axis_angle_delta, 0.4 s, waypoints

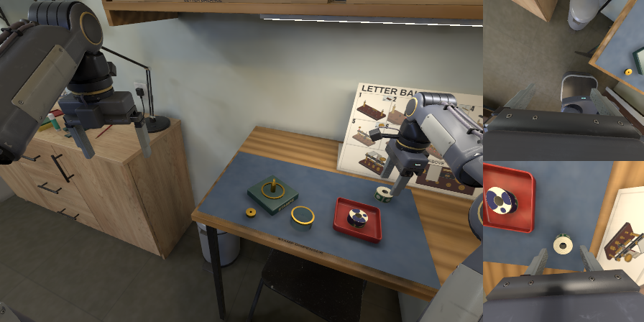R 517 -437 72, 0 0 -100, 98 -19 0, 64. L 453 248 236, 0 0 -100, 0 -100 0, 110. Base. Camera 60 -3 499, 80 -2 -60, -3 -100 0

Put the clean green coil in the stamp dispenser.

right position: -0.1 0.1 -3.8
left rotation: -0.30 -0.95 0.01 0.1
base: 0.0 0.0 0.0
